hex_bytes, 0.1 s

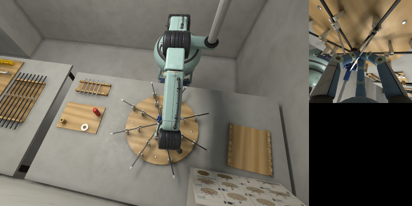R 1 817 276, -8 91 41, -98 0 -19, 1, tips 0 -11 146, 6 4 146, -6 4 146. Base. Camera 929, -5 88 47, 100 5 0

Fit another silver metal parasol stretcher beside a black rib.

81C7FC825800800800FFF800800800800800800800800800800800800
